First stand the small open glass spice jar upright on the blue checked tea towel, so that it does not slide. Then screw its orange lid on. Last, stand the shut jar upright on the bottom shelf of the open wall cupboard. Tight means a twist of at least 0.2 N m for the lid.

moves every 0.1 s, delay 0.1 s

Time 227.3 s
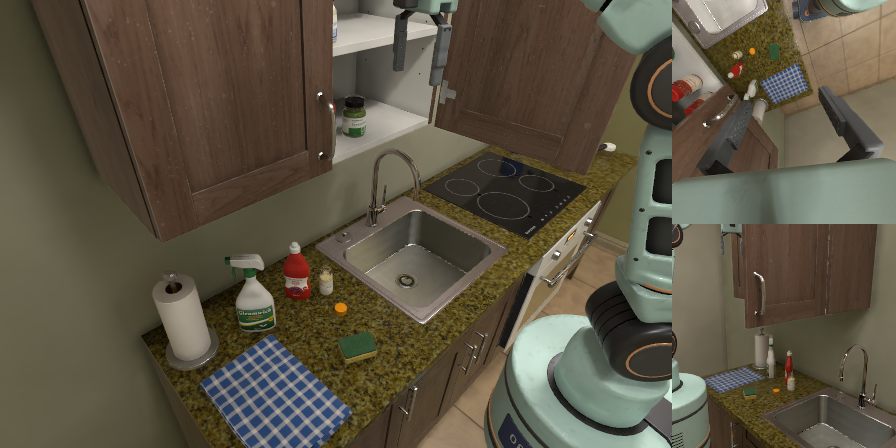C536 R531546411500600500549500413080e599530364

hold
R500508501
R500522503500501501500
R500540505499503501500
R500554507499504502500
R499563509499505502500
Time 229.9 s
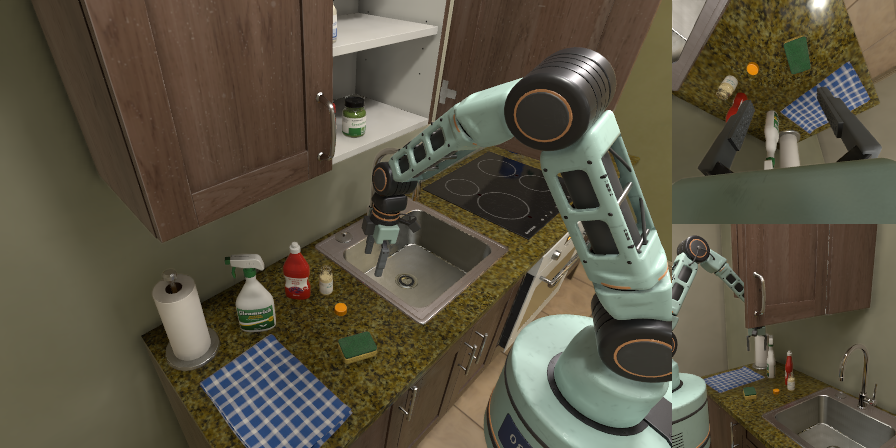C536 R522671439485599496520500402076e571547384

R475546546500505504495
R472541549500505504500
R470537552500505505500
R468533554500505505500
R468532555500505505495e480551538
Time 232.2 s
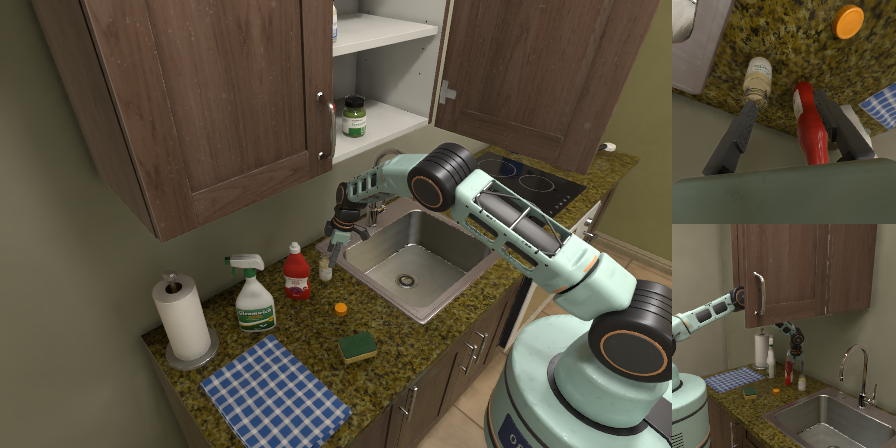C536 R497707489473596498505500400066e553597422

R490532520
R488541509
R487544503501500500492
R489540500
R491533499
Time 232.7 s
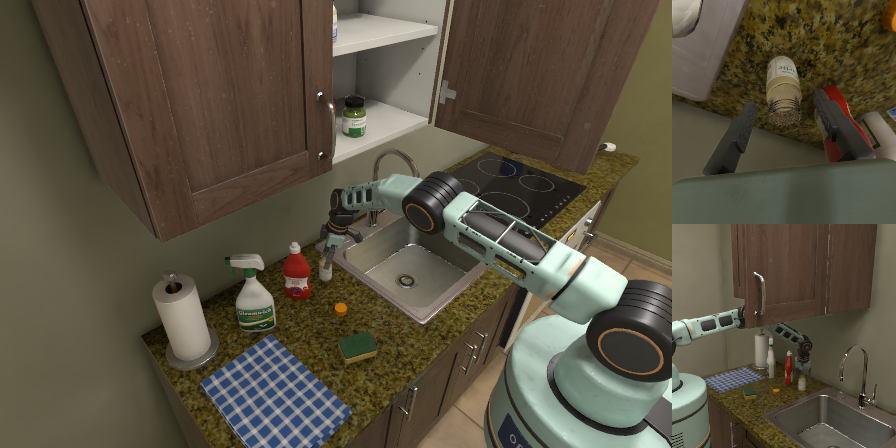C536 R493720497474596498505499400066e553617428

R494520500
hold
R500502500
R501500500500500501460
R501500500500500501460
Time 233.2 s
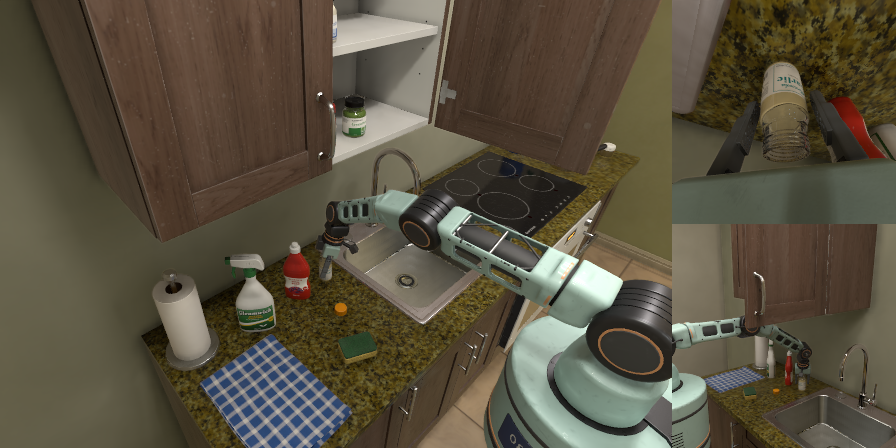C536 R490729497474596499505500400054e553626429

R500499500500500500460
R500499500500500500490
R500499499500500500490
R500499500500500500490
hold
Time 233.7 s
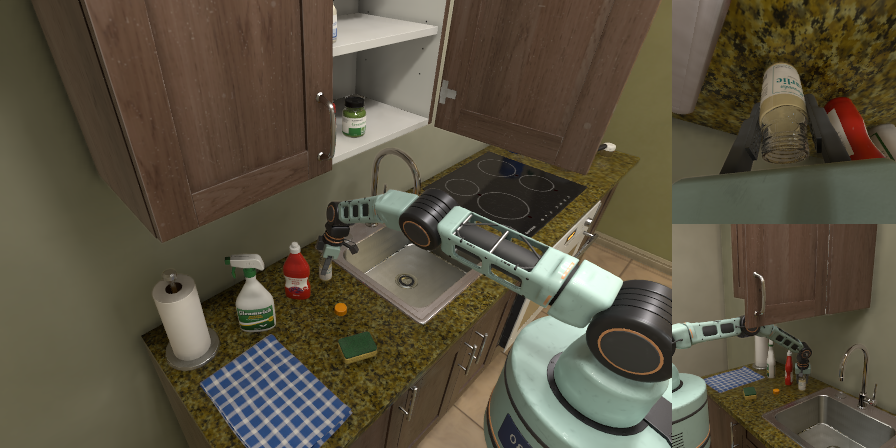C536 R490729497473596499505500400042e553626429

hold
hold
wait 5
R501498500
hold
hold
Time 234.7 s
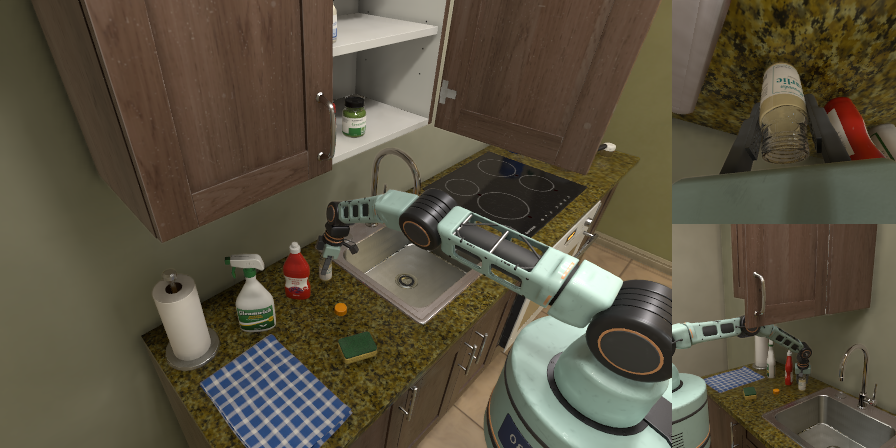C536 R490729497473596499505500400042e553626429

hold
R503487495
R506476488500499500500
R510468474500497500500e493443484
R514470461500495500500e493437479
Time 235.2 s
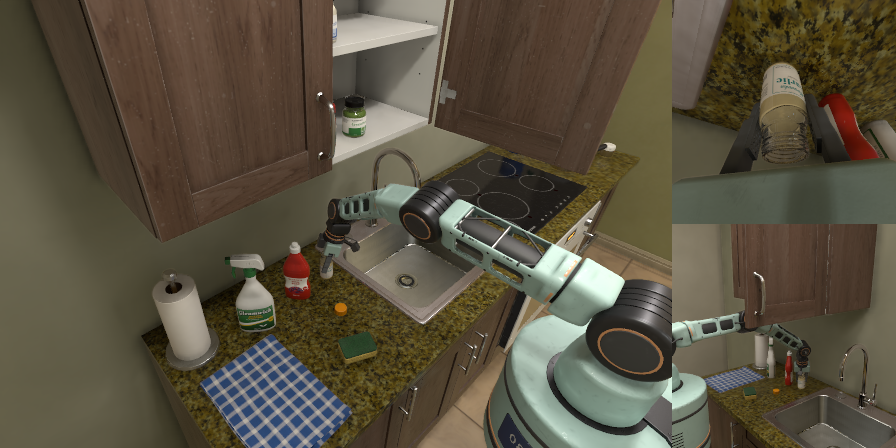C536 R492723494473596499506500400042e552616427

R515478449500492500500
R514485443500490500500
R510492438499489499500
R504496436499488499500
R497498435499487499500
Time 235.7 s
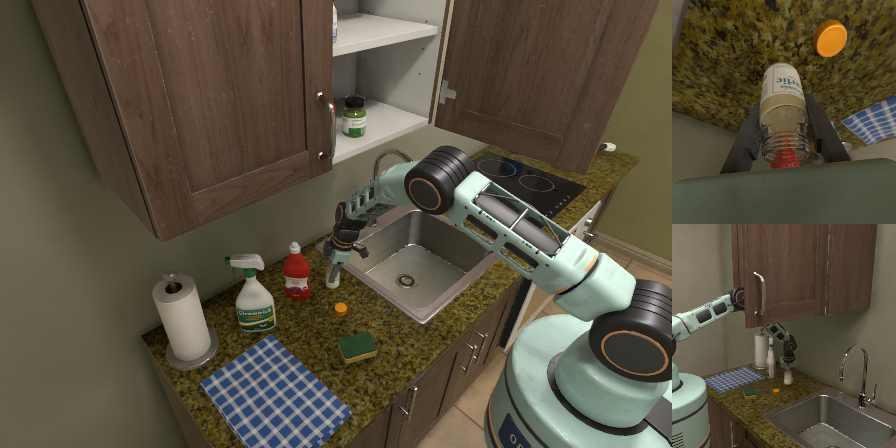C536 R496717470474596495520500402042e551593417

R492499434500487500500
R488500434500487500500
R486501434500487500500
R484501434500487500500
R484502434500487500500e488490472
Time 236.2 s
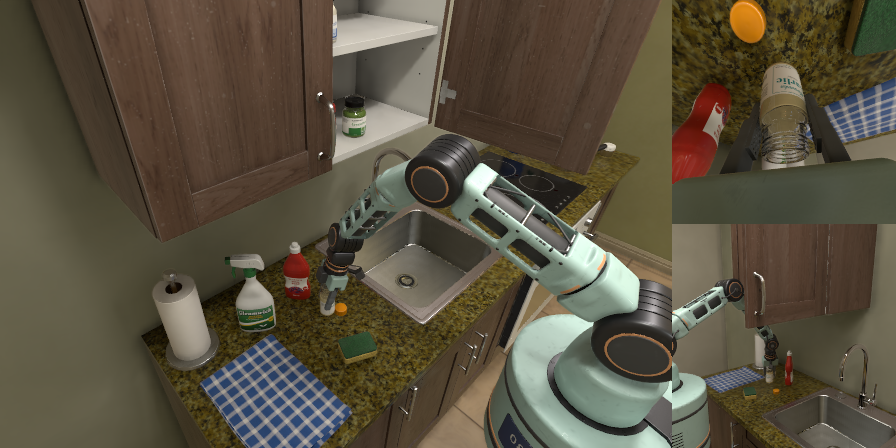C536 R492717445475596491536500407042e549586409

R484501434499487500500e487492470
R484502434499487500500e487494470
R484501435499488500500e488495471
R484501435500487500500e488496470
R485501435500487500500
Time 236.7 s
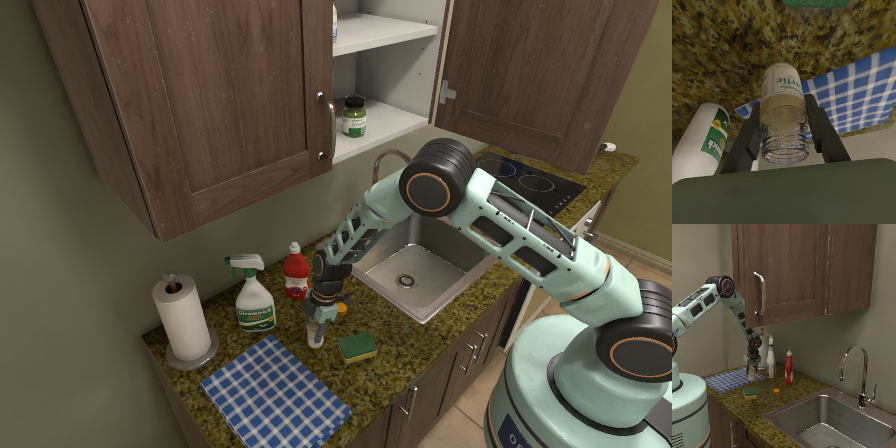C536 R483718415477596485555500416042e542582395

R484503435500487500500
R485508439500488500500
R487514445500489500500
R491519460500492500500
R495522476
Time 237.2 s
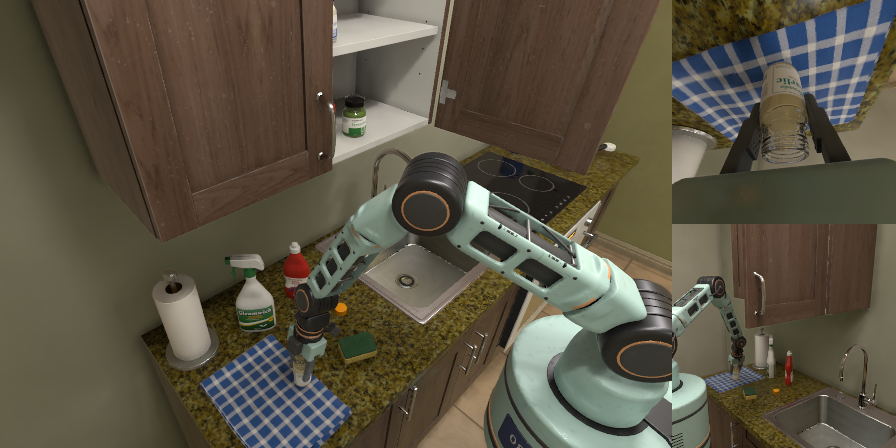C536 R477722390480596482568500427042e537584384

R498519490500498500500
R499515496
R500508499
hold
hold
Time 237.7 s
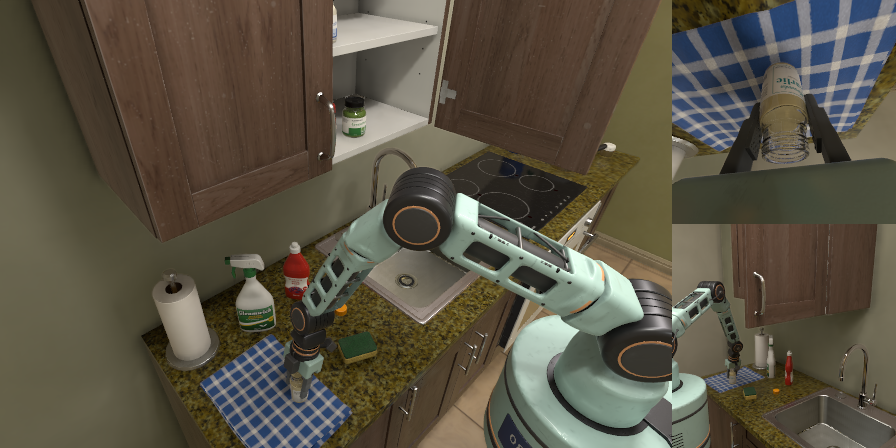C536 R476728387481596482570500428042e535589384

hold
hold
R500499500
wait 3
R500500500500500500516
hold
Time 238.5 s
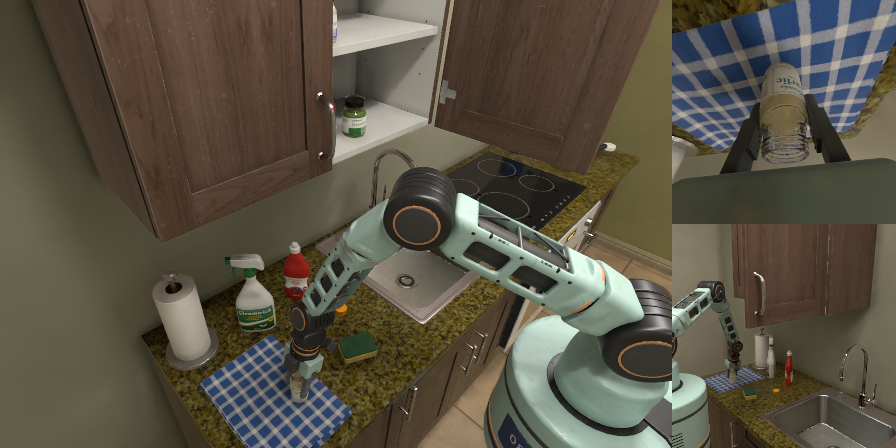C536 R476728387481596482570500428042e534589383

hold
hold
hold
hold
R501495501501500499500
R502484502504500496500
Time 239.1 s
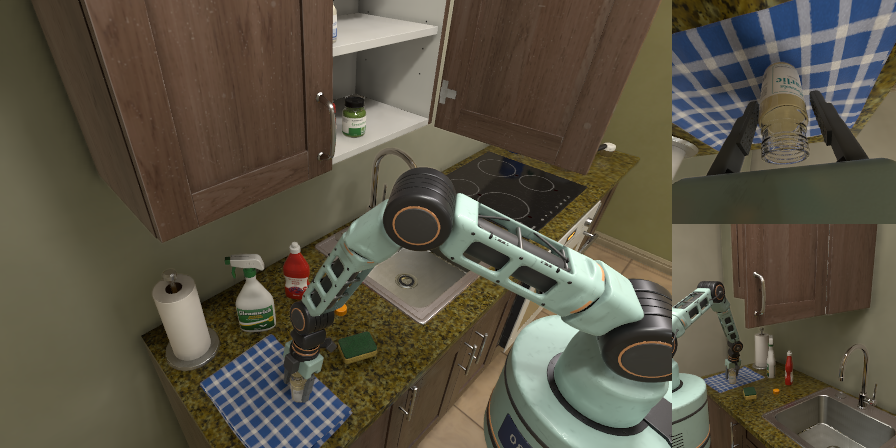C536 R476728387481596482570500428058e534589383

R503470503508500493500
R504454502511500489500
R504447503513500487500
R503451503512500488500
R503464503509501491500
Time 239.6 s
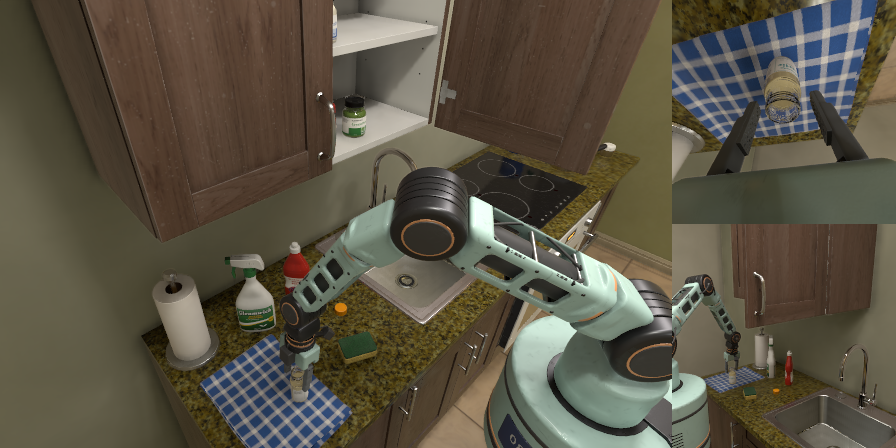C536 R478713388493600494570500428058e535579362

R501479502
R501491502502500497500
hold
hold
hold
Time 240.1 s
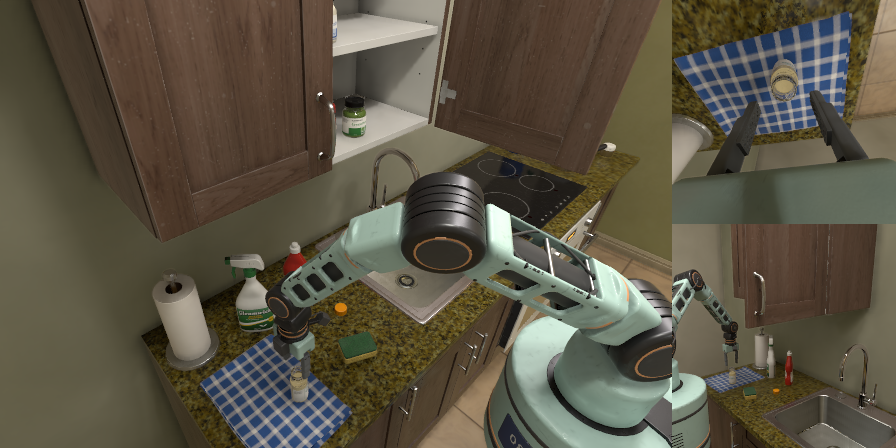C536 R478706389500600500570500428058e536578358

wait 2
R506499513500501500500
R511499528500502500500
R518499547500503500500
R522500558500504500500e504498532
R525500565500504500500e505499536
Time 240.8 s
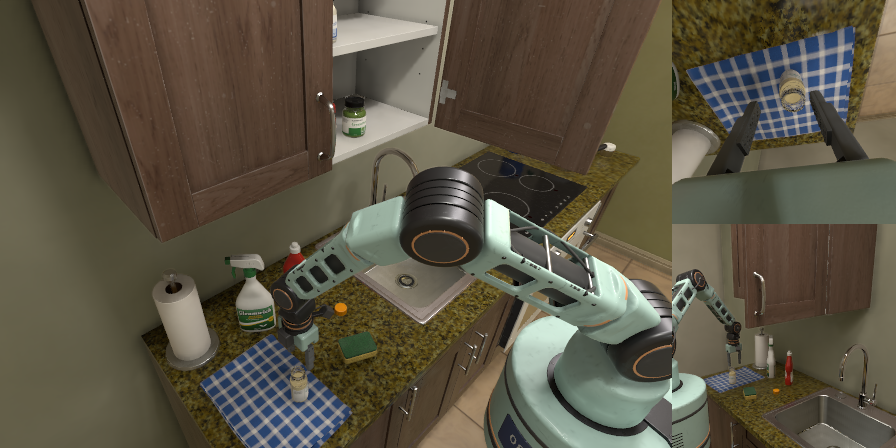C536 R482706399500600500568500427058e537577365

R526499567500505500497
R526500567500504500500
R525501567500504500500
R525504567500504500500
R525508566501505500500
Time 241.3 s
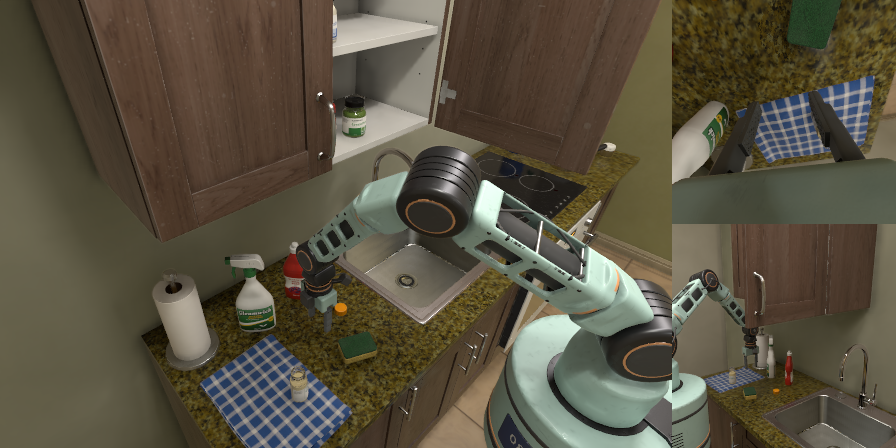C536 R493706427500600500563500422055e540579383

R525516564501505500500
R524525561500504500500
R521537553500504500500
R517546545e498542537
R512545531501503501500e496539527
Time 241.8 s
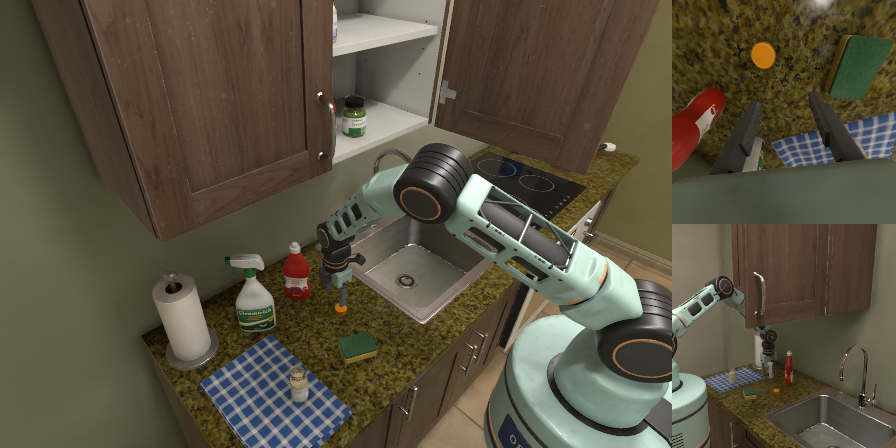C536 R503716453500600500558500418055e541590401

R508538520
R504523510
R502512504500500500500
R500503501
hold
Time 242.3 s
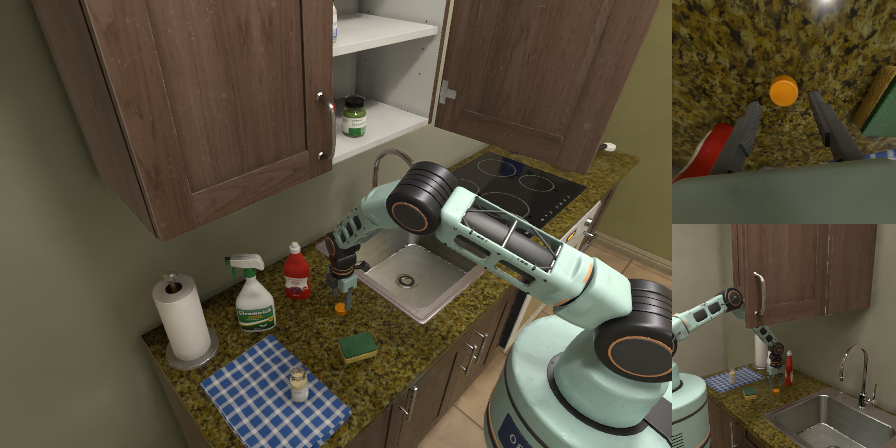C536 R505729460500600500556500417055e541599406

hold
hold
hold
R500511500500500500491
R500521500
R501528500
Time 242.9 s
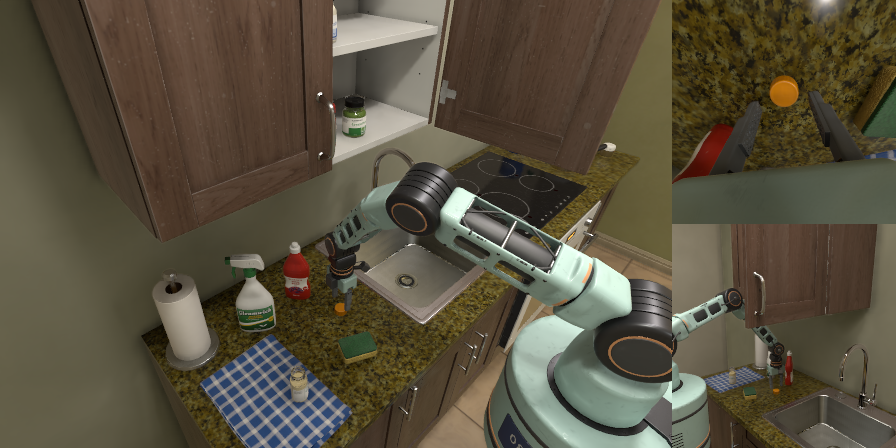C536 R505729460500600500557500418055e540599406

R500525500
R500516500
hold
R500502500
R500500500500500500460
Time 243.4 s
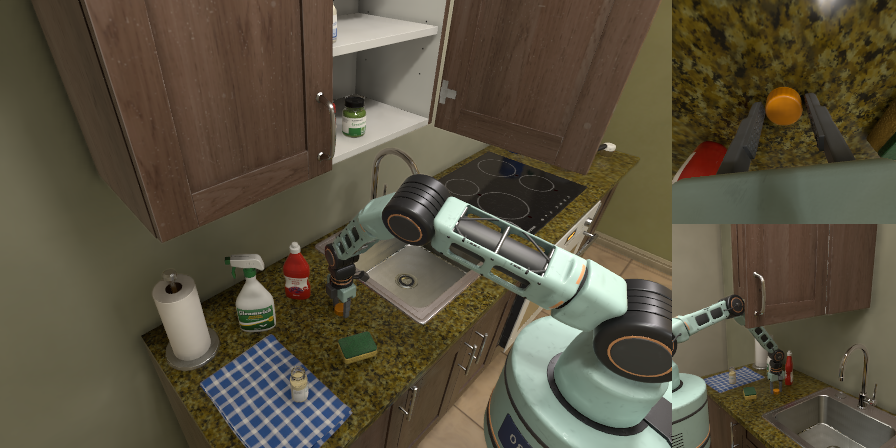C536 R505738460500600500556500417046e539607408

R501500500500500500460
R500499500500500500490
R500499500500500500490
R500499500500500500490
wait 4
R499487495501498500500
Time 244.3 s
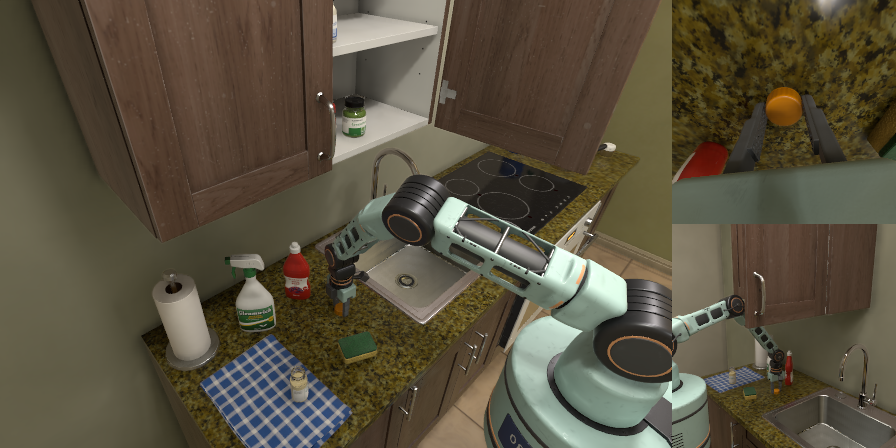C536 R505738460500600500556500417038e539607408

R497473489501494500500
R493456481501490499500
R491447474501487498500
R488444466501485498500e500454463
R486447460502484498500
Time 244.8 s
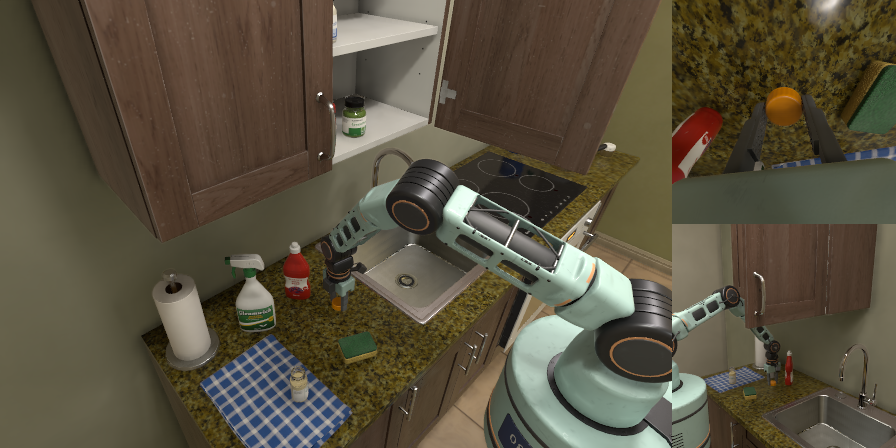C536 R502722452501600502567501426038e540592400

R483455452502483498500
R481464446502482497500
R479475441502481497500
R478483438503481498500
R477490436503482498500
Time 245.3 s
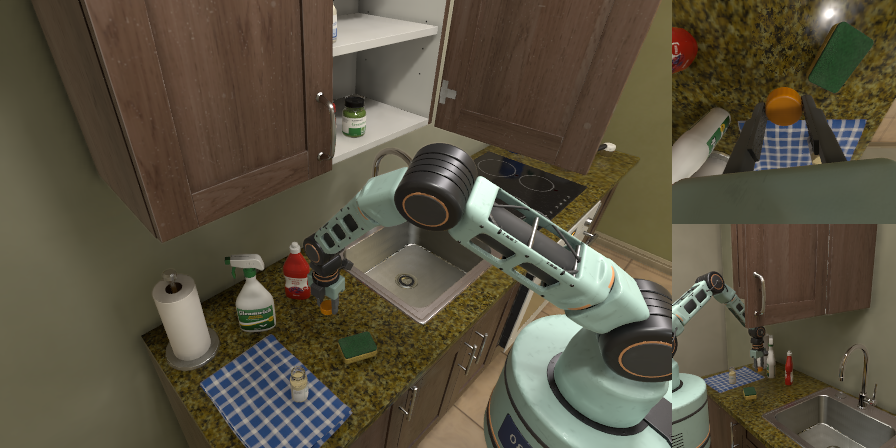C536 R495708432503600505583500444038e539580384

R477494436503483498500
R476496436503483498500
R476497436503483499500
R476500436503483499500e495502453
R478504439503483499500
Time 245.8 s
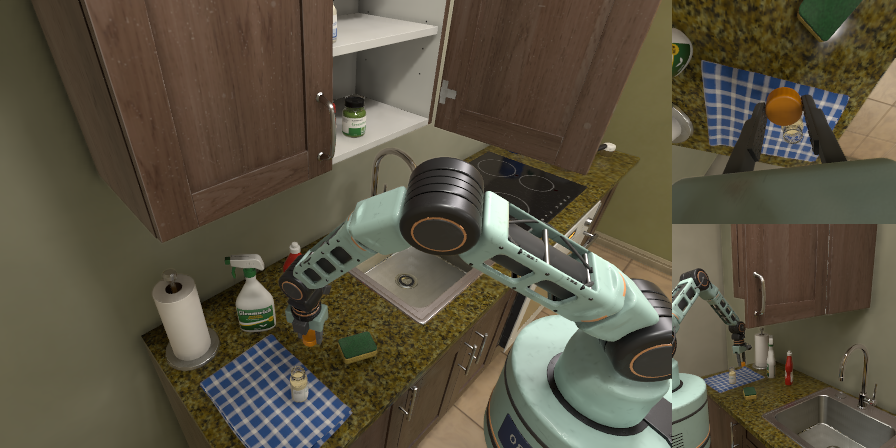C536 R485705405504599511594500467038e537576365

R483512454503487499500
R489517471502492500500
R495515487
R498509495
hold
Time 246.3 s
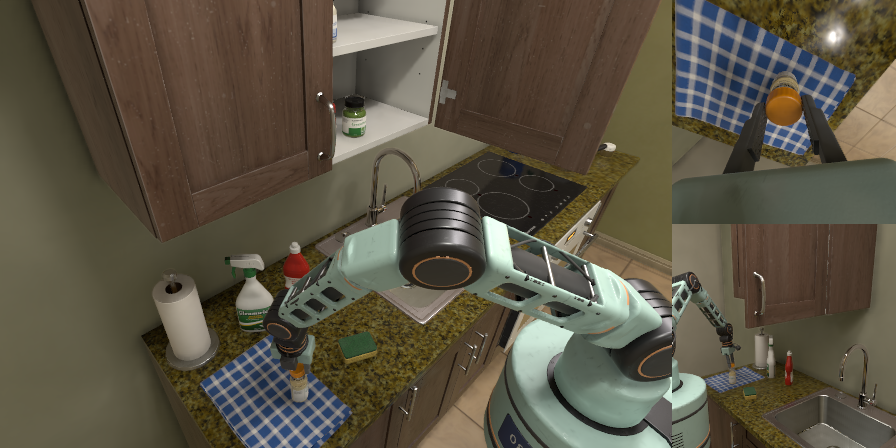C536 R478710389503599514598500481038e534581352

hold
R500500500
R500500500500499500500
hold
hold
hold
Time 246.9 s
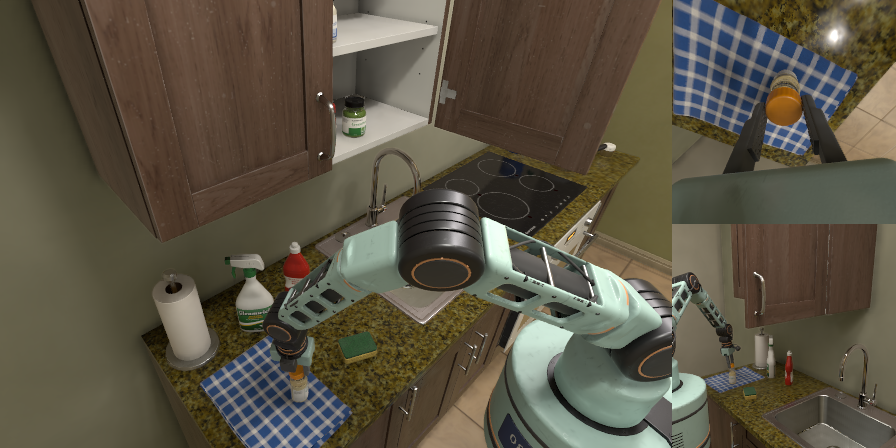C536 R478711389502599514598500482038e534581353

R501502501
R501505502
R502506503
R501504505499500500500
R501503503492500501500
R501502501485500502500
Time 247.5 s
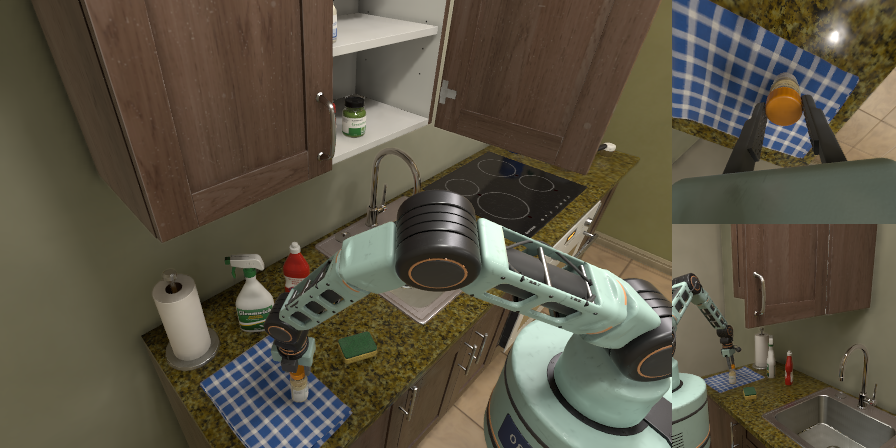C536 R479713390502599512598500482038e534582355

R500503499486501503500
R500502498
R499502496497500501500
hold
hold
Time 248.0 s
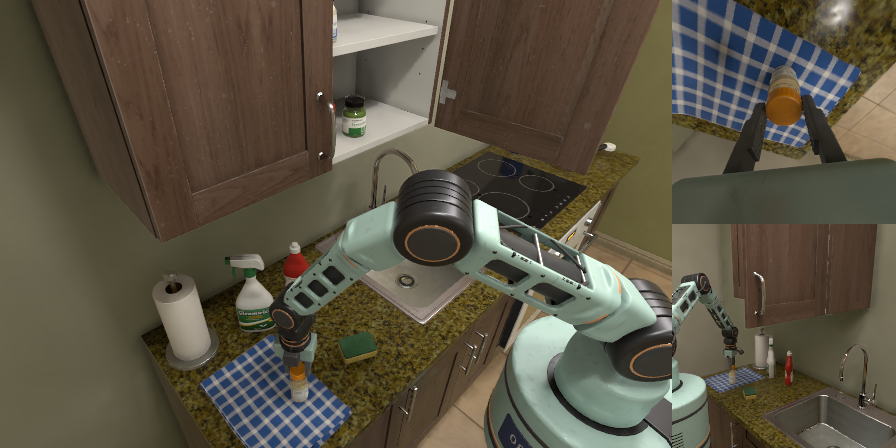C536 R479714389500600500598500482038e535581365

R501500501
hold
hold
hold
R500502500
R500504500
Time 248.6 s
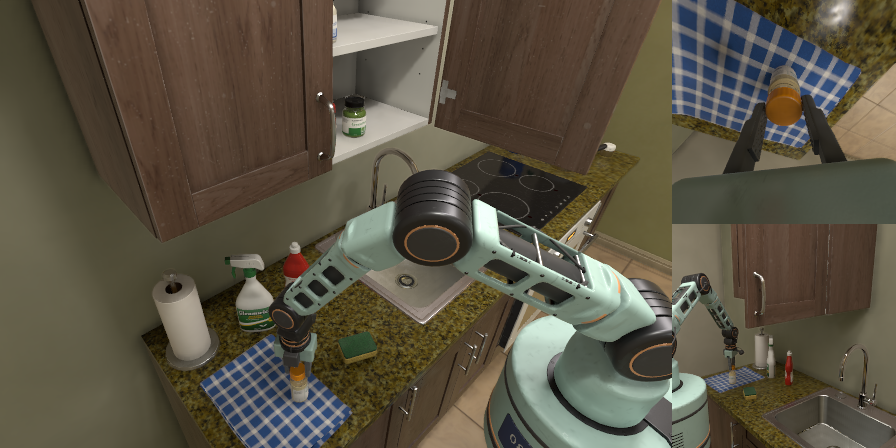C536 R479714390500600500598500482038e534581365

R500508500500501500500
R501510500500503500500
R501511500500510500500
R502512500500519500500
R502513500500535500500
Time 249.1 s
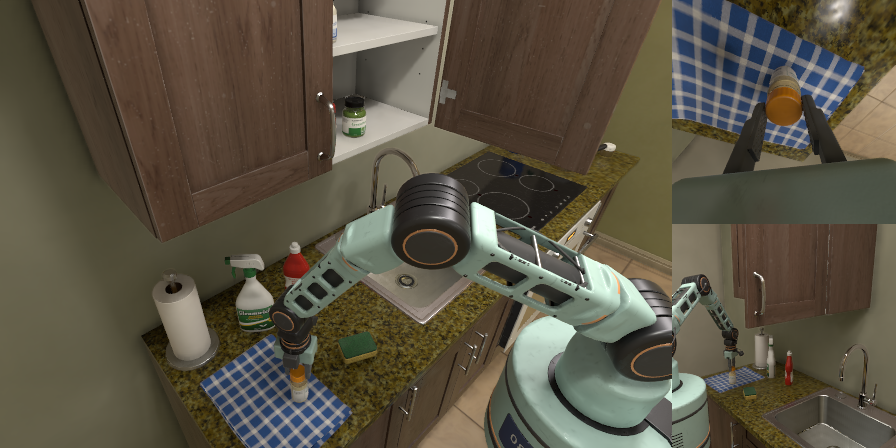C536 R479716390500600500596500472038e533583365

R502513500500549500500
R501513500500560500500e492515474
R501512500500567499500
R501512500500570499500
R501512500500571500500
